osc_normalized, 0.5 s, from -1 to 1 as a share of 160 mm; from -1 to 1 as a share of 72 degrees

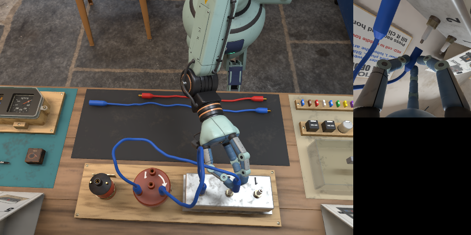R 643 -31 158, 93 33 -18, -34 94 0, 17, tips 0 -13 148, 12 13 148, -13 13 147. Base. Camera 811 -148 772, -46 -3 -89, -4 100 -1

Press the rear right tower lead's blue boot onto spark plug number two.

[0.009, 0.003, -0.001, 0.000, 0.000, 0.000, 0.98, 0.000, 0.000, 0.000, 0.000, 0.000, 0.000, 0.000, 0.000, 0.000, 0.000, 0.000, 0.000]
